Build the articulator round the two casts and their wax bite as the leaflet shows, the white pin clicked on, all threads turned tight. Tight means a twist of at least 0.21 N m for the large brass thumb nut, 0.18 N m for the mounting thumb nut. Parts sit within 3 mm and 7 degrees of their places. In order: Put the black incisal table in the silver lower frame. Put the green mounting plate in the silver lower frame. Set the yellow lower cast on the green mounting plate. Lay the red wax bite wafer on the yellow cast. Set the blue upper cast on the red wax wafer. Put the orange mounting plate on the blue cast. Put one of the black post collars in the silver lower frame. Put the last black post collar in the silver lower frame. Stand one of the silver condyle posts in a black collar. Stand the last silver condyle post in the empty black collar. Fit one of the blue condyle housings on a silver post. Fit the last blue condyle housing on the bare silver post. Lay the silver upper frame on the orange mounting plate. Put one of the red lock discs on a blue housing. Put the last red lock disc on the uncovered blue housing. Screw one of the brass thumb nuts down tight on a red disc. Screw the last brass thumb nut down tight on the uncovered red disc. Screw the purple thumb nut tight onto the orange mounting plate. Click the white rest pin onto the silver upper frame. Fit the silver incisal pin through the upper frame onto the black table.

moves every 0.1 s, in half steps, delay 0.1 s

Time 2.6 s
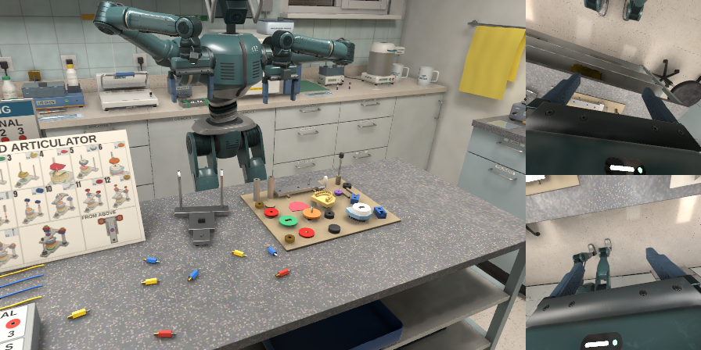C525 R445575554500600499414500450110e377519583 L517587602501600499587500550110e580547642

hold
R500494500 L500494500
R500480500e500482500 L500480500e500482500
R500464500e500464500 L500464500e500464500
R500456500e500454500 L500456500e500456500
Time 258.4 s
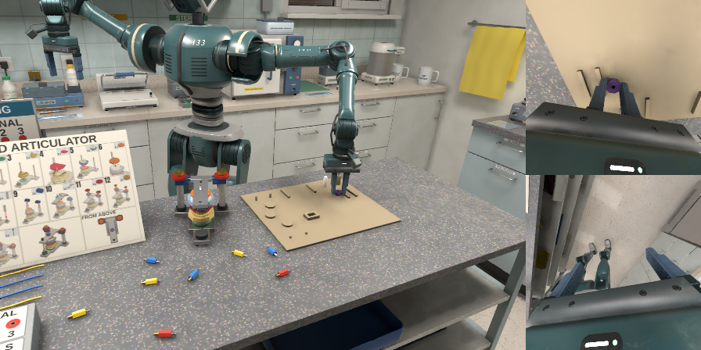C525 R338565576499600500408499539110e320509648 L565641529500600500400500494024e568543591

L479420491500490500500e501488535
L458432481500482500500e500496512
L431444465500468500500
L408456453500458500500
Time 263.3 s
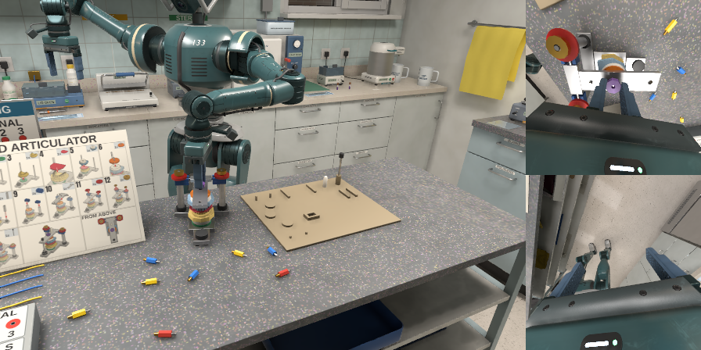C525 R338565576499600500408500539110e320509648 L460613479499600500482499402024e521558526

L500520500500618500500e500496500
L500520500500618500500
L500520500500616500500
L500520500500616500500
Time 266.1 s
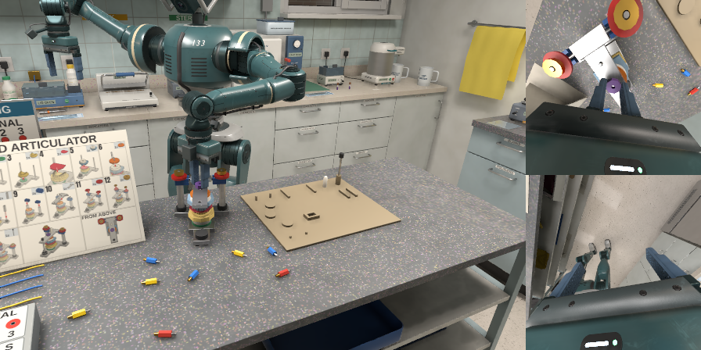C525 R338565576499600500408500539110e320509648 L460613479498600500581501441028e521555526

hold
L498500500500494500500
L498500500500458500500
L500500500500418498500e500492500
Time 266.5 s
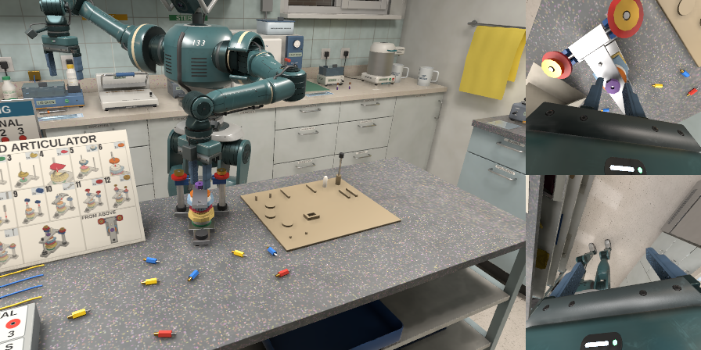C525 R338565576499600500408499539110e320509648 L460613479498600499582501443035e521555526

L500500502500398498500
L500500500500392500500
L500500500500392500500
L500500500500392500500
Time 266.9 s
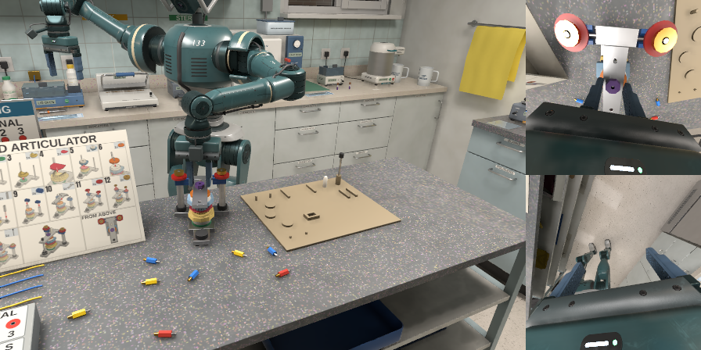C525 R338565576499600500408500539110e320509648 L460614480499600499599501517035e521555525

L498500500500392500500
L500502500500392500500
L500502500500394500500
L502502500500392500500
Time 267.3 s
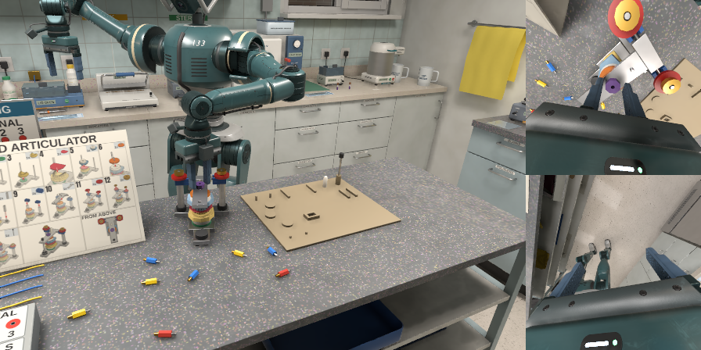C525 R338565576499600500408500539110e320509648 L460613480499600499566501575035e521555525

L500502500500392500500
L500500500500392500500e496496497
L500500500500394500500
L500500498500392500500
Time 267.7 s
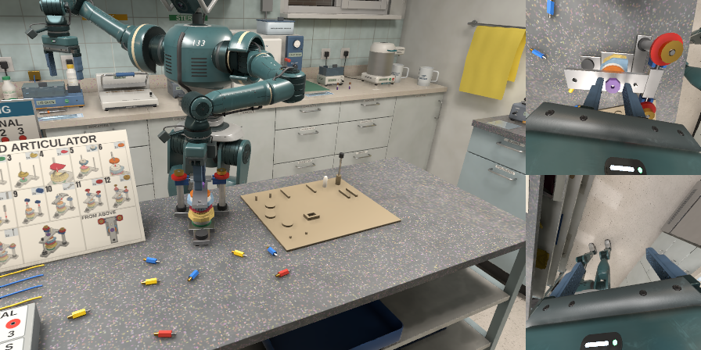C525 R338565576499600500408499539110e320509648 L460614480499600499493501600035e521556525

L500502500500394500500
L500500500500394500500
L500502500500394498500
L500502500500392498500
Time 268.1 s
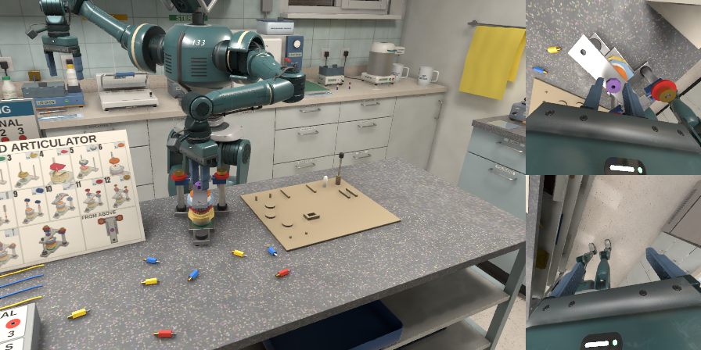C525 R338565576499600500408500539110e320509648 L460614480499600499425500566035e521556526

L500502500500392500500
L500500500500392500500e500498500
L500500500500392500500
L500500500500392500500
